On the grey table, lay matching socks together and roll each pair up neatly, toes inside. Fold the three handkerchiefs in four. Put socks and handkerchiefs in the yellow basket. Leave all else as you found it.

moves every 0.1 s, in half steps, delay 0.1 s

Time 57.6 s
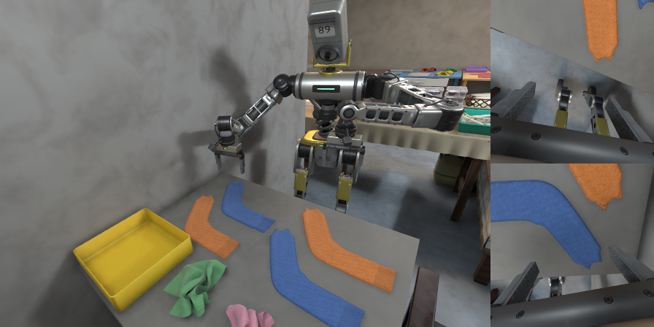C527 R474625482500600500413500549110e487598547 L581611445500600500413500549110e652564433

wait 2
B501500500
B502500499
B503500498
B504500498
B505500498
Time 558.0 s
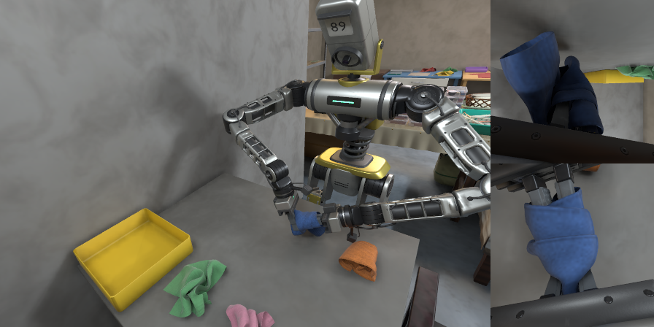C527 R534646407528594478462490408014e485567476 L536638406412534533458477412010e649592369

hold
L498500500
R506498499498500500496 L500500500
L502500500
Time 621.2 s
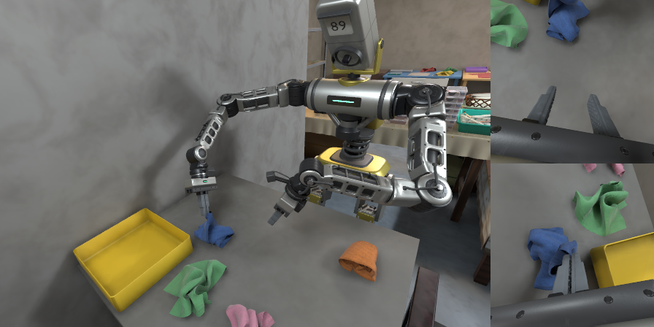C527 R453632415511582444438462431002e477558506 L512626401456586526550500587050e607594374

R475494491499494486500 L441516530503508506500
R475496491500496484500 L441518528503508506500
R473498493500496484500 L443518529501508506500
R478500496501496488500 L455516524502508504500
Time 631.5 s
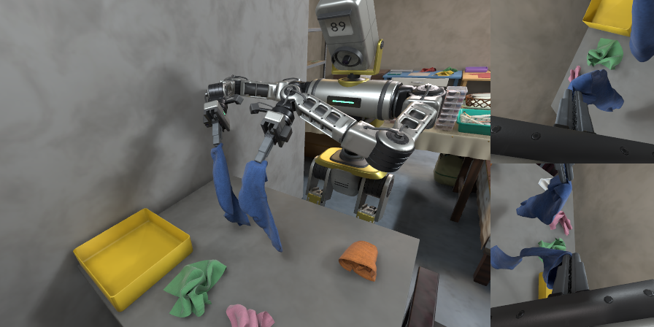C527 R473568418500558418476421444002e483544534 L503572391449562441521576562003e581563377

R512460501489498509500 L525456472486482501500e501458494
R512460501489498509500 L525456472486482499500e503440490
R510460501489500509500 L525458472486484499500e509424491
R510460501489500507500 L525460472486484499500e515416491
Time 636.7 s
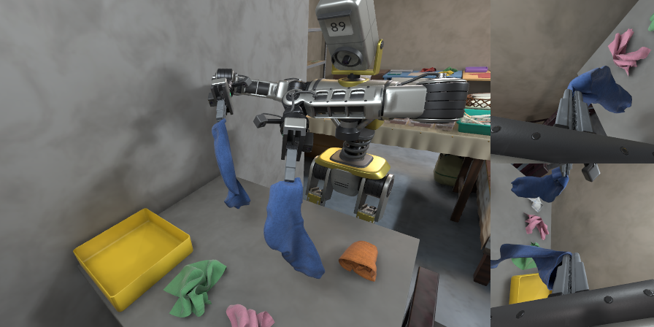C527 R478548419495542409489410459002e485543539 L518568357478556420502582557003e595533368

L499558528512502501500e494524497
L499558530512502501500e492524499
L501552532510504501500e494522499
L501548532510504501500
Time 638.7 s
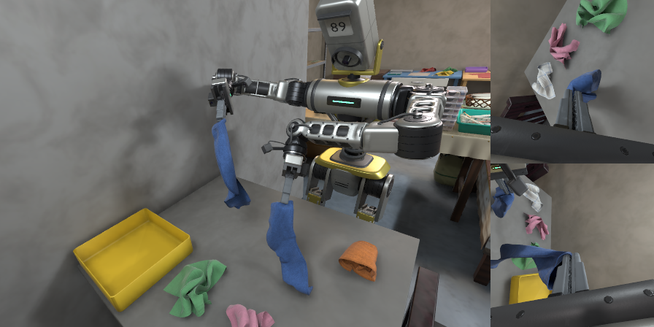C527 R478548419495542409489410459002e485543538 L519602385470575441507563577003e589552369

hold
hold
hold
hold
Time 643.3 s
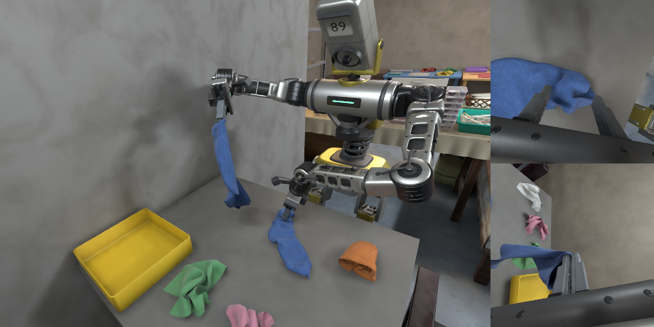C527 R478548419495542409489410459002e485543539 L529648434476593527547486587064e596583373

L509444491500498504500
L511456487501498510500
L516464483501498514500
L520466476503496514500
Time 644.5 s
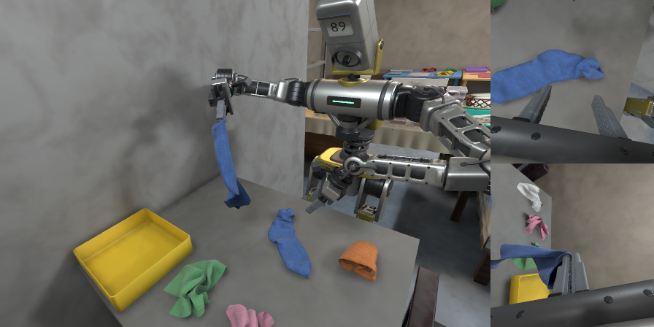C527 R478548419495542409489410459002e485543539 L547626411448581526542497591064e632572358

L542498446501496512500
L527498467501498508500
L512500483
hold
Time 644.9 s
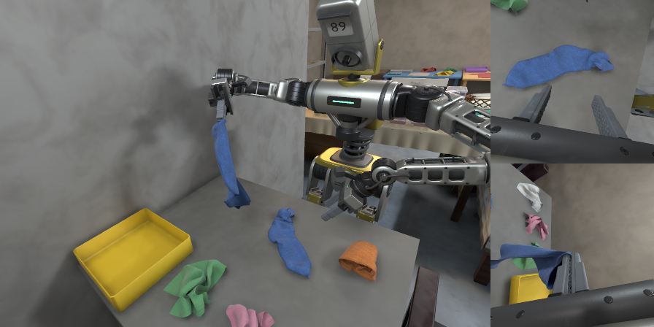C527 R478548419495542409489410459002e485543539 L555626401441576526540500592064e651567359

hold
hold
hold
L493500509498500498500
L486500521496502496500
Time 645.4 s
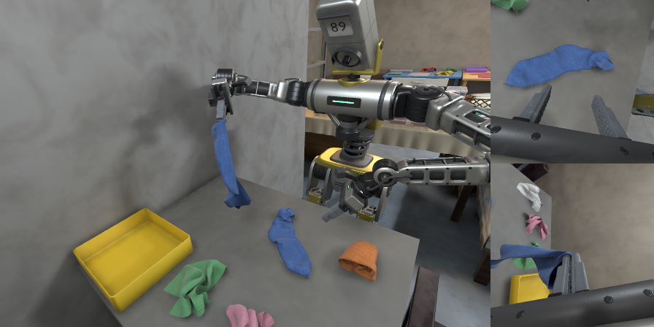C527 R478548419495542409489410459002e485543539 L555626401441576526540500592064e652567359

L472504541495506489500
L460510554493508485500
L456514558491510485500
L460518556491510485500
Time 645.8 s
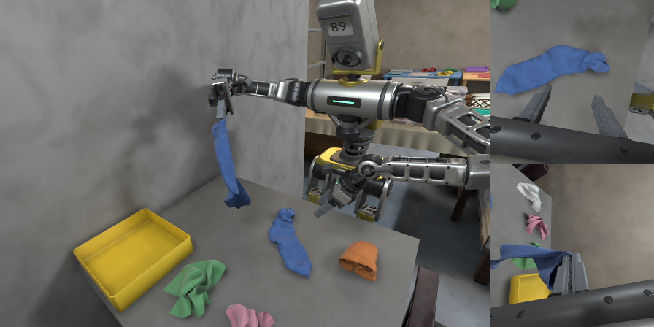C527 R478548419495542409489410459002e485543538 L551626407446580525543500590064e639570358

L463522553491510485500
L463526549491508485500
L466530543491508485500e411508523
L470532539491510485500
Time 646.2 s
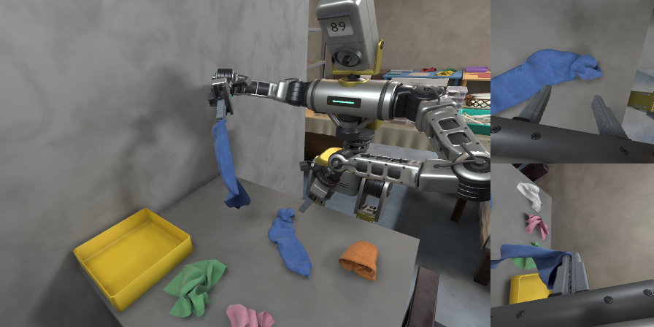C527 R478548419495542409489410459002e485543538 L541632420459588523550501587064e618575360

L473534533491510485500
L475536530493508485500
L477540526495506489500
L478546522
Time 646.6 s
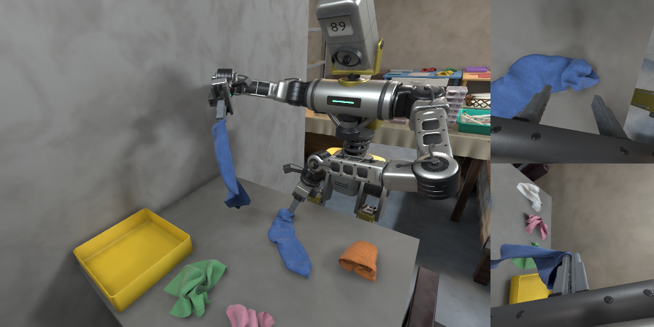C527 R478548419495542409489410459002e485543539 L535638427469593520555500583064e602576366

L480556518500500500500
L484560517
L489546511
L493528505
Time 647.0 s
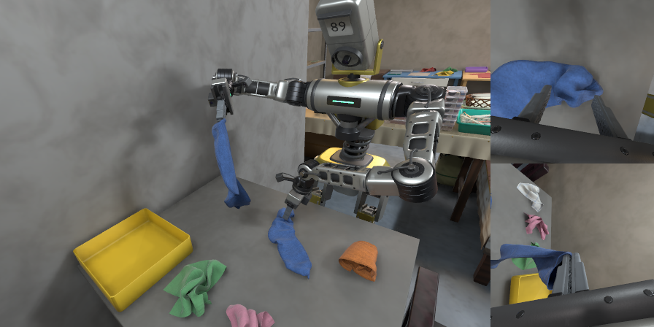C527 R478548419495542409489410459002e485543539 L530650432473594519557500582064e596583372

L498514502
hold
hold
L500500500
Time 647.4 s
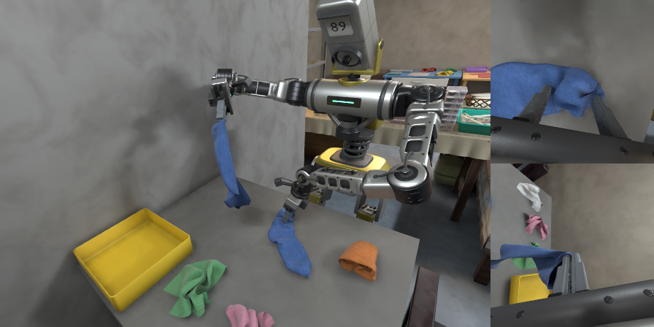C527 R478548419495542409489410459002e485543539 L530654433472594519557500582064e596585374

hold
L500502500
L500504500
hold
L500502500
hold
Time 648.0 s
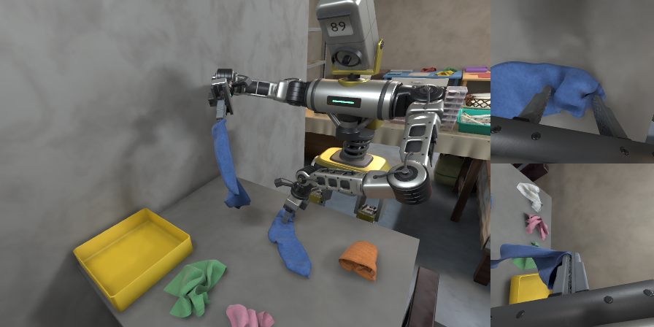C527 R478548419495542409489410459002e485543539 L529655433472594519557500582064e596585374

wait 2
L504502504500500500540
L507502509500500500540
L511502513500500500534
L511502515
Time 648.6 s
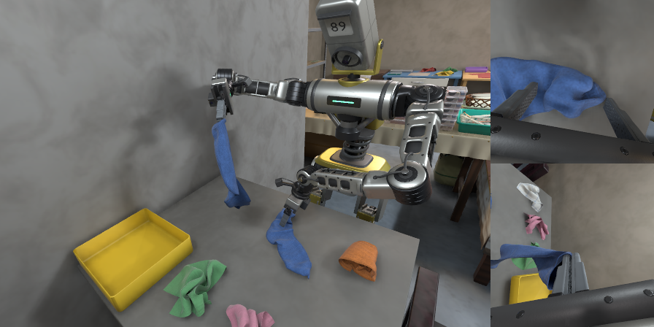C527 R478548419495542409489410459002e485543539 L530655434472594519557500583110e596586374

L509504511
L505504507
L502504502
hold
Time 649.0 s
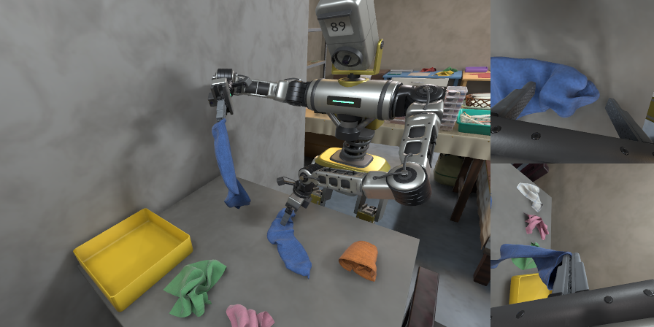C527 R478548419495542409489410459002e485543539 L532656436472594519556500583110e596587375

hold
L500490500500500500460
L502478500502500498460
L502456496502500498460
L505440492500500500466
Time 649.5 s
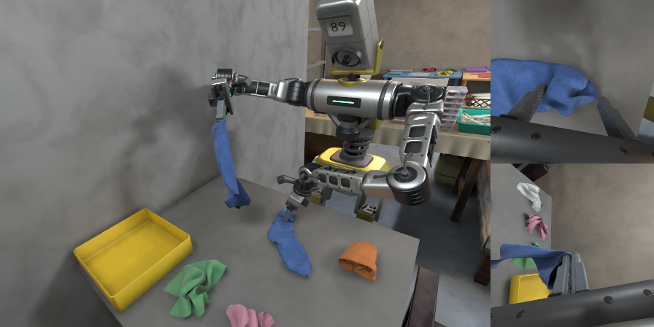C527 R478548419495542409489410459002e485543539 L532654436472594519557500583070e596586374

L507442487502496502500
L512452483504492504500
L517460472503490506500
L524466460503488508500
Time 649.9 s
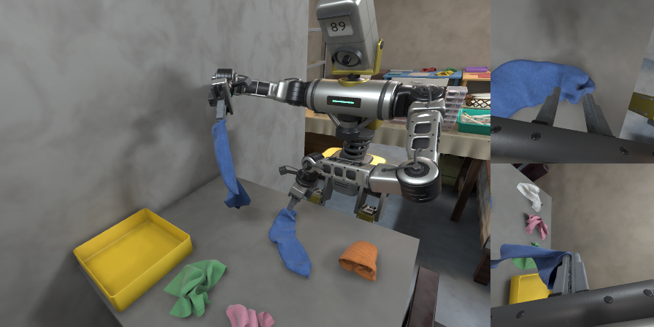C527 R478548419495542409489410459002e485543539 L534642433470593520554500584036e599581370

L529470449505488509500
L534470441505488509500
L538474437505488509500e582472466
L539478433505486507500e585472472
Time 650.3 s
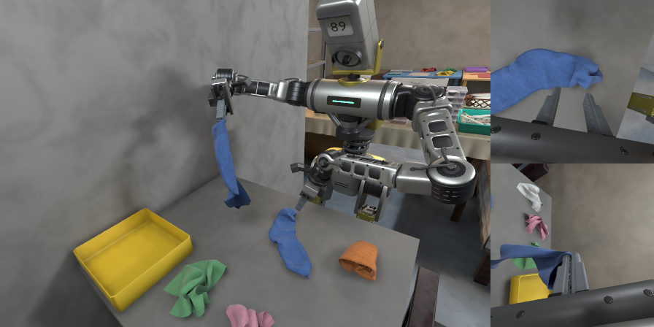C527 R478548419495542409489410459002e485543539 L540635423462591519546500589036e613577363

L539482431505486507500
L537486433503488508500
L534490437503488508500
L530492439503486508500
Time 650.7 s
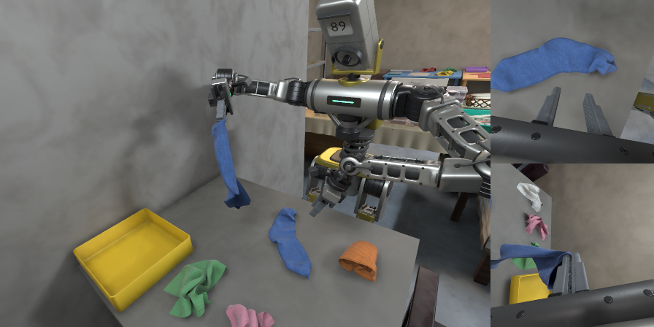C527 R478548419495542409489410459002e485543539 L548631408455588518537500593036e632572358

L528492438503484508500
L528492440503484508500
L528494440501484510500
L526496438501484510500
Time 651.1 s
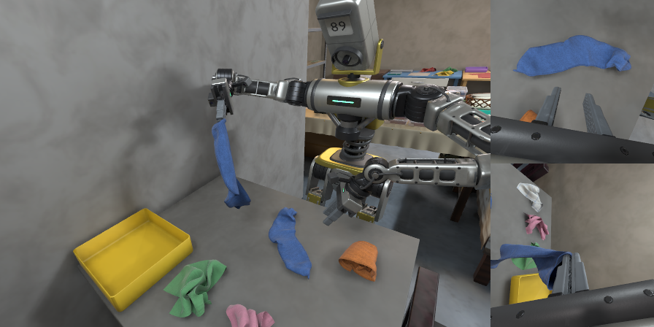C527 R478548419495542409489410459002e485543539 L555629395448584515527499596036e648569359

L526496436501484508500
L527496434501484508500
L527498434501484508500
L524498436501484508500
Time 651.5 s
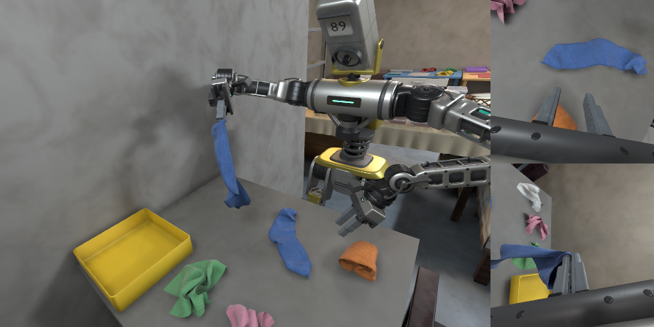C527 R478548419495542409489410459002e485543539 L561628382441580509515500599036e661565362

L517498451501488506500
L511500471502494504500
L505502486
hold
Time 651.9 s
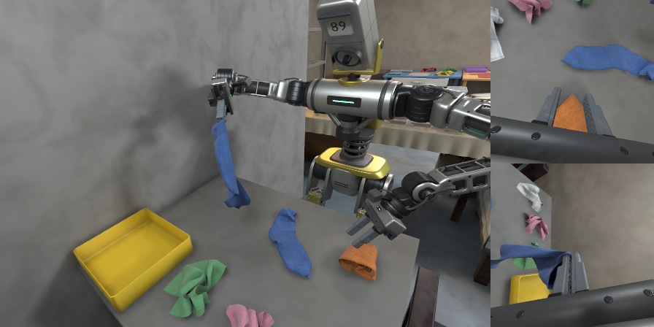C527 R478548419495542409489410459002e485543539 L564627371436577505507499600036e668563365

L500500500
hold
R500500498
R501500490
R502502480500498500500
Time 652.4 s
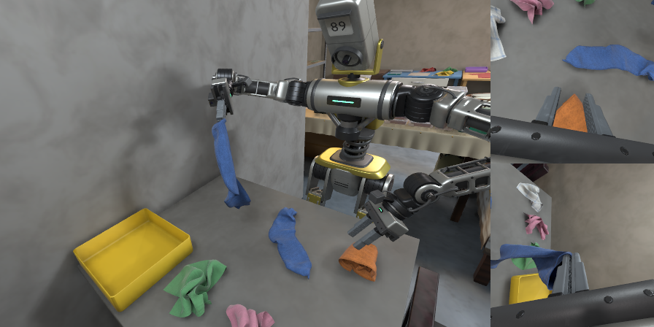C527 R478548419495542409489410459002e485543538 L565627371436577505507499600036e668562365

R504504462500496500500
R506506444500496502500
R506508436500496502500
R506510438
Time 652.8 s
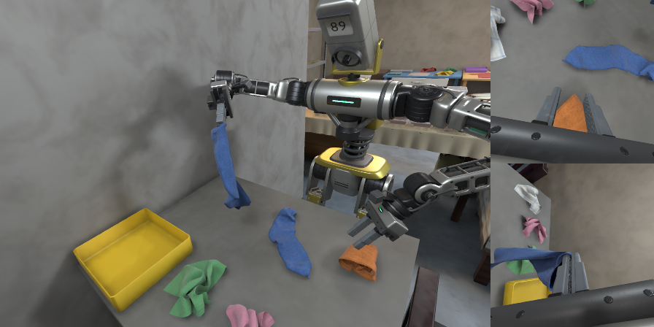C527 R479549409497542409491410458002e482541531 L565627371436577505507499600036e668562365

R506512440500496502500
R508512440
R508514442500496502500
R508516442500496500500e493494445
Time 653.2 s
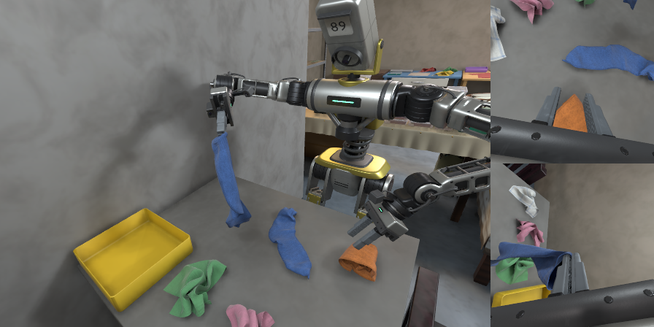C527 R481552396499542409493410458002e479539519 L565627371436577505507499600036e668562365

R507518444500496500500e495494445
R510520443500496500500e498496443
R512526439500496502500e500498440
R512534437502496502500
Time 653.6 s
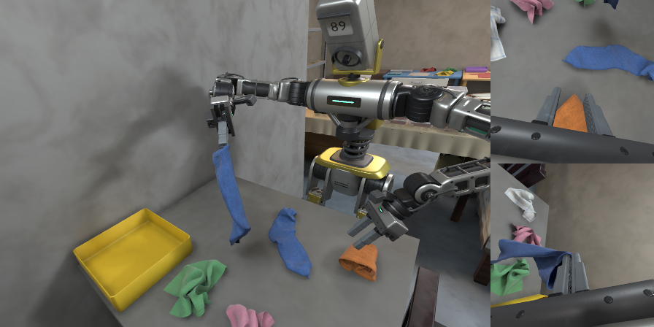C527 R482555385501542409494410458002e478538507 L565627371436577505507499600036e668562365

R512538437504496500500
R512538437504496500500
R512538443502496500500
R511536451502496502500
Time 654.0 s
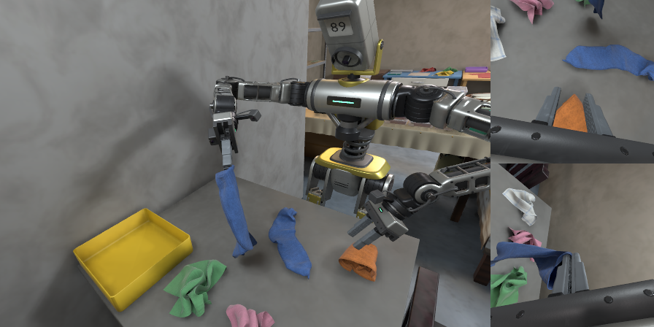C527 R485563372504545411496411455002e479539493 L565627371436577505507499600036e668563365

R507530467504496502500
R506522482504496500500
R505516509504498500500
R505510531504500500500
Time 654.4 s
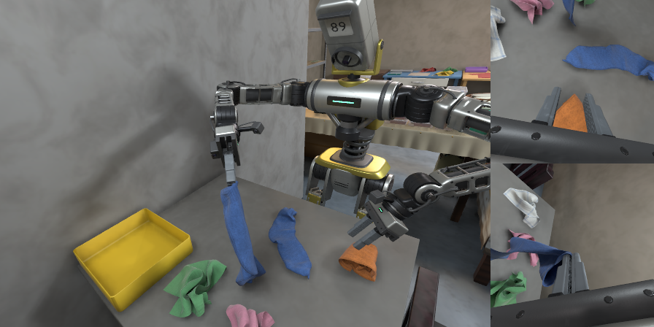C527 R487570364507547412498412453002e480543484 L565627371436577505507499600036e668563365

R509504551504500500500e492482545
R512504565506500499500
R513506576506500499500
R514508578506498499500
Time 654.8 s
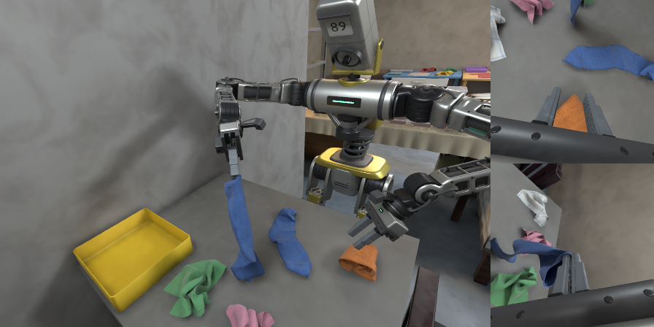C527 R489571376506550414498414450002e479540493 L565627371436577505507499600036e668562365

R513508572508498501500
R510510563510500501500
R510514559510502499500
R508518559512502499500
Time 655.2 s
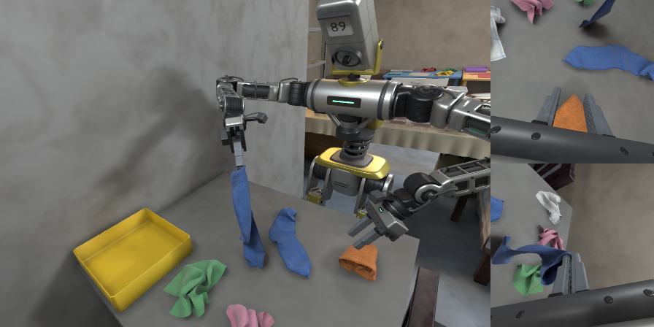C527 R491573391506555417498417445002e478540506 L565627371436577505507499600036e668563365

R508522559512502499500
R507522553510502499500e506496541
R505514533506502499500e504498524
R503504510504500500500e501496506
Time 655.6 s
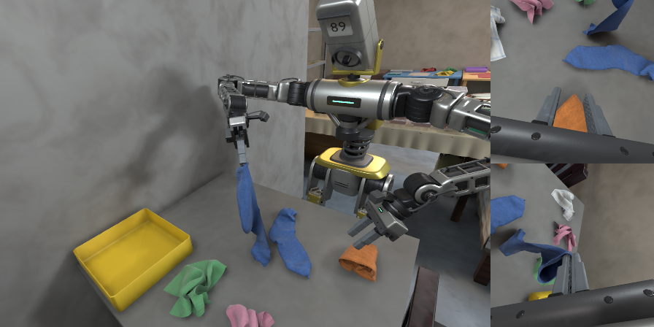C527 R493578402505561421496421439002e479541516 L565627371436577505507499600036e668563365

R500502500e500498498
hold
hold
hold
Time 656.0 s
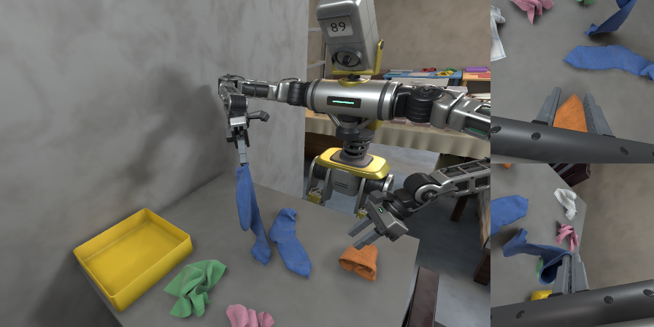C527 R493578403505562422496422438002e479540517 L565627371436577505507499600036e668563365

hold
hold
hold
hold
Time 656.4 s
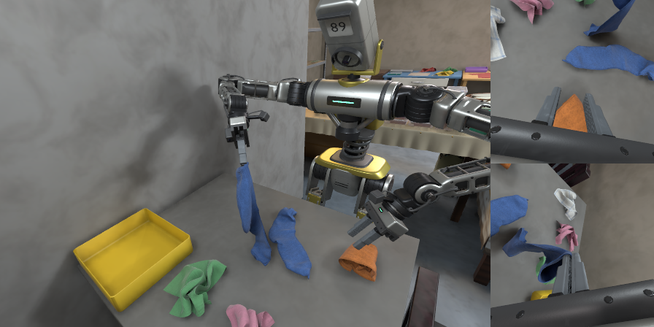C527 R493578403505562422496422438002e479540517 L565627371436577505507499600036e668563365

hold
hold
R504512522504500498500
R508522545510502499500
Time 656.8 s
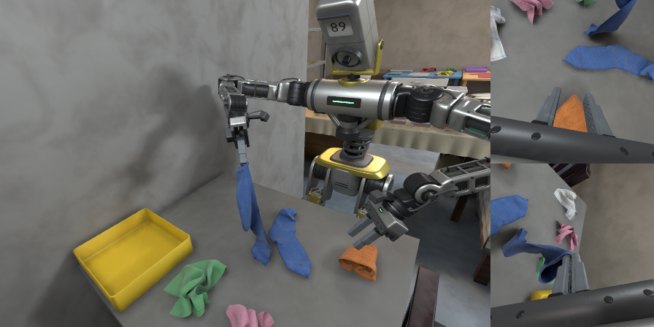C527 R493578403505562422496422438002e479540517 L565627371436577505507499600036e668563365

R509528555512504499500
R509530551514504499500
R509536549514504497500
R507538547514504497500
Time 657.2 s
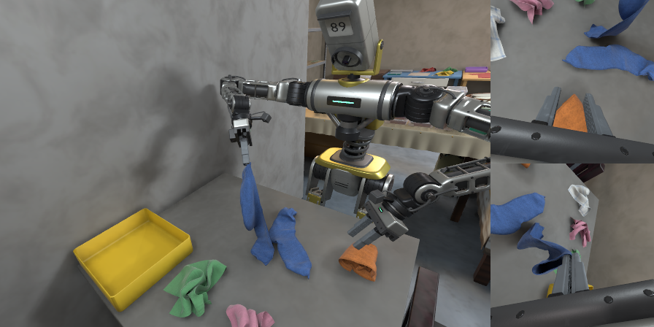C527 R495584414504569428494428431002e480542524 L565627371436577505507499600036e668563365

R507540547514506497500
R508542545516506498500
R508546543516504498500
R508548543514504497500
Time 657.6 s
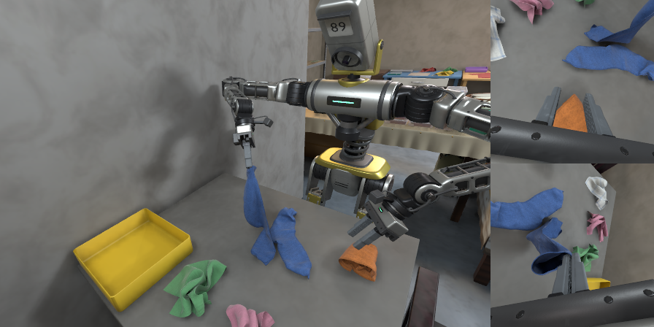C527 R497593424502576435490436424002e481545530 L565627371436577505507499600036e668563365

R510548541514506499500
R512546541516506500500
R514546540516506498500
R514544540515506495500e505502511
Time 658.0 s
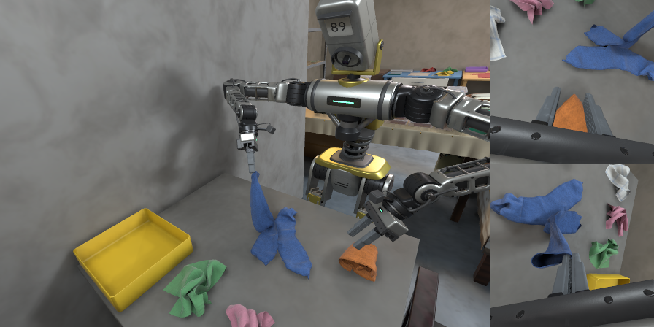C527 R499603433501583444486445418002e483547533 L565627371436577505507499600036e668563365

R514544542515508495500 Le498492498
R514544540517510496500e500506504
R516546540517510496500 L498498500500498502500
R514548540517510496500
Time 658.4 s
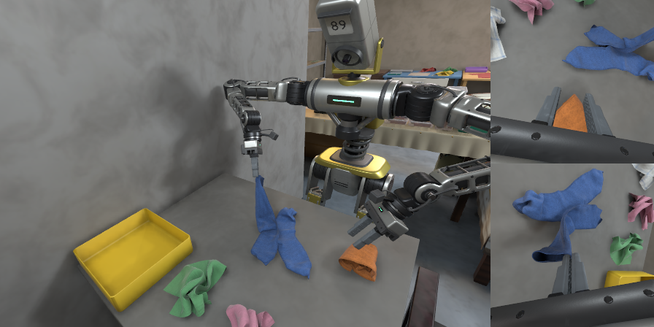C527 R502613442501589454479455413002e483548535 L565627371436577505507499600036e668561365

R516546538517510496500 L500500500500500500500
R518546538517508496500
R521546536517508496500
R521544536517510496500
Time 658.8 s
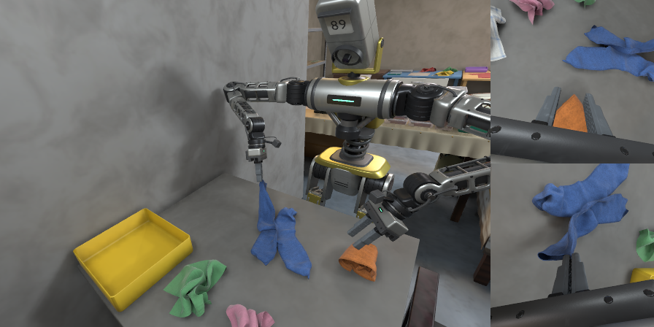C527 R506623450501594465472466410002e483551535 L565627371436577505506499600036e668561365

R523544534517510496500
R525544533515510495500
R527544533515512493500
R531544533515514493500e492512479
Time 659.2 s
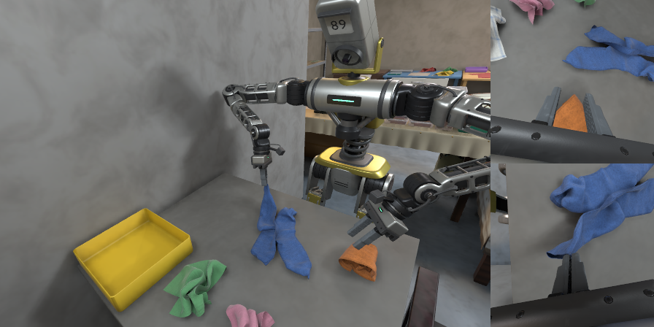C527 R511633457501597475464478410002e482553533 L565627371436577504506499600036e668561365

R531544531515514493500e490510475
R529540529515512493500
R524530522511508495500
R515520514506506497500
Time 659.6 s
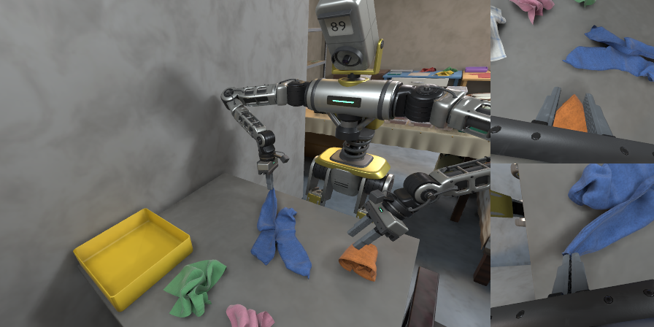C527 R517642464504599486454489412002e481556528 L565627371436577504506499600036e668562365

R507508507
R502502502
hold
hold
L489500505500502498494
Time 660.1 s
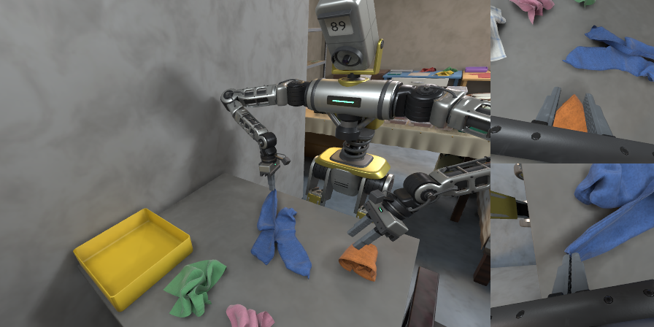C527 R518643465505599487453491412002e480557527 L565627371436577504506499600036e668562365

L477502510
L454502518498506496500
L437502524499508492500
L429504527499510492500
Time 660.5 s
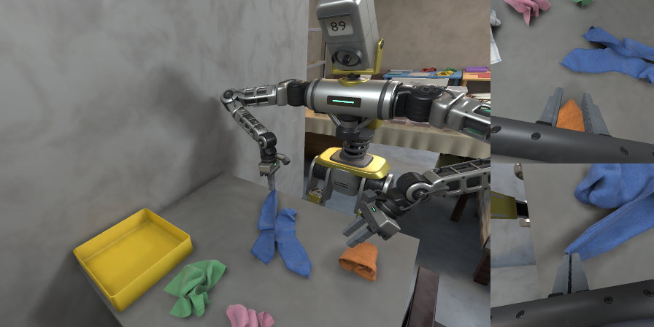C527 R518643465505599487453491412002e480557527 L560628373437578506509499600030e662564362

L429506525497510492500
L431506525497510492500
L431506523499508492500
L433508524499508492500
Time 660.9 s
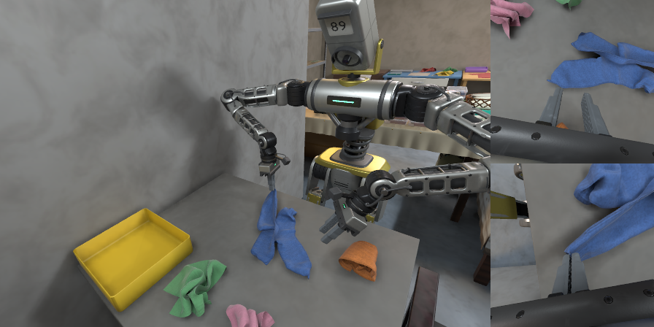C527 R518643465505599487453491412002e480557527 L544629379443582509516500599030e644568358

L433510524499510492500e414504500
L436512522497510492500e415502504
L436514520497510492500e417504510
L436518520499508492500
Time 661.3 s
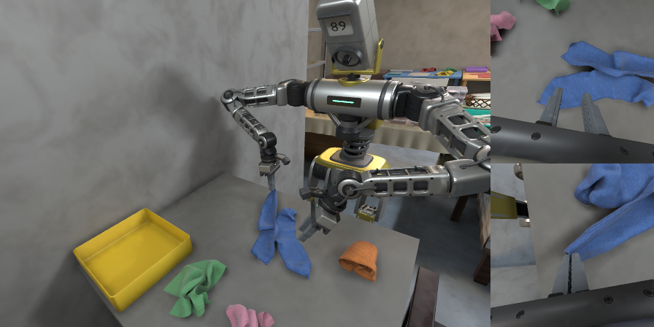C527 R518643465505599487453491412002e480557527 L530631383449585512523500597030e626570358

L434522520499508494500
L434530520497508494500
L434538518497510494500
L440546516497510494500
